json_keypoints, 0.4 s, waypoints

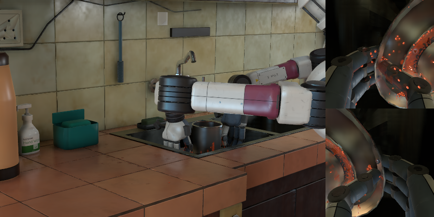R 666 -48 104, 0 21 -98, 0 -98 -21, 0, tips 0 -7 144, 23 4 146, 0 9 147, -23 6 146. L 665 188 103, -1 -21 -98, 1 -98 21, 0, tips 0 7 144, 23 -4 147, 0 -9 147, -23 -4 147. Camera -530 1410 590, 71 -68 -18, -69 -73 1
{"right": {"points": [665.8, -74.0, 220.9, 666.0, -38.6, 105.8, 666.0, -58.1, 101.5], "thumb": [0.0, -7.2, 143.6], "index": [23.0, 3.8, 145.7], "middle": [0.0, 8.8, 146.5], "ring": [-23.0, 5.9, 146.1]}, "left": {"points": [665.9, 213.0, 220.7, 665.3, 178.0, 105.5, 665.2, 197.6, 101.3], "thumb": [0.0, 7.1, 144.0], "index": [23.0, -4.5, 146.7], "middle": [0.0, -8.7, 147.1], "ring": [-23.0, -3.8, 146.5]}}

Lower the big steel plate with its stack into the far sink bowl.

{"right": {"points": [656.7, -71.9, 192.7, 658.4, -36.7, 77.6, 658.5, -56.2, 73.3], "thumb": [0.0, 0.0, 140.4], "index": [23.0, -3.2, 141.8], "middle": [0.0, -4.1, 140.5], "ring": [-23.0, 1.8, 144.6]}, "left": {"points": [656.3, 212.2, 192.8, 658.1, 177.7, 77.5, 658.0, 197.3, 73.3], "thumb": [0.0, -4.3, 138.2], "index": [23.0, 3.5, 142.9], "middle": [0.0, 3.3, 142.1], "ring": [-23.0, 3.4, 143.3]}}
